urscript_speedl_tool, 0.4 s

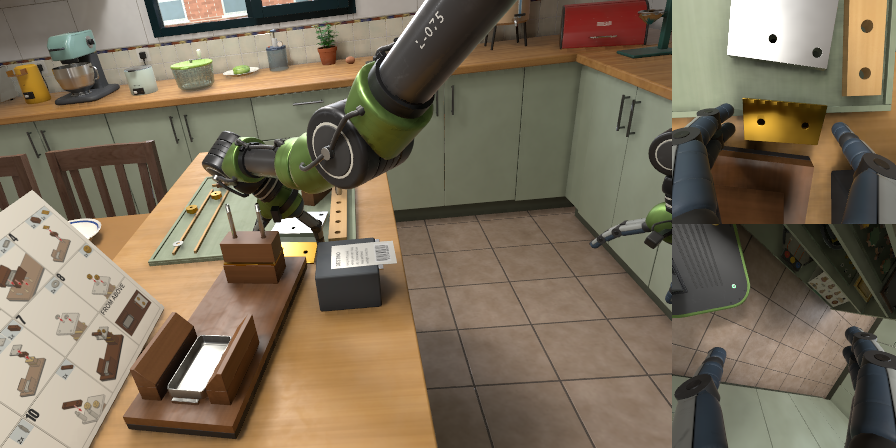R 484 530 711, -25 91 34, -55 -42 73, 126, tips 0 -75 146, 12 74 147, -12 74 147. L -150 488 850, 1 96 30, 99 3 -15, 108, tips 0 63 146, 12 -62 147, -12 -62 147. Base. Camera 1386, -5 47 88, 99 11 0

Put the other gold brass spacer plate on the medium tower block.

speedl(in_tool([0.000, 0.000, 0.000, 0.00, 0.00, 0.00]), a=5) # right
rq_move(0) # right
set_thumb([0.000, 0.000, 0.000]) # right
set_index([0.000, 0.000, 0.000]) # right
set_middle([0.000, 0.000, 0.000]) # right
speedl(in_tool([-0.002, 0.000, 0.030, 0.01, 0.01, 0.00]), a=5) # left
rq_move(36) # left
set_thumb([0.000, 0.000, 0.000]) # left
set_index([0.000, 0.000, 0.000]) # left
set_middle([0.000, 0.000, 0.000]) # left
set_base([0.000, 0.000, 0.000])
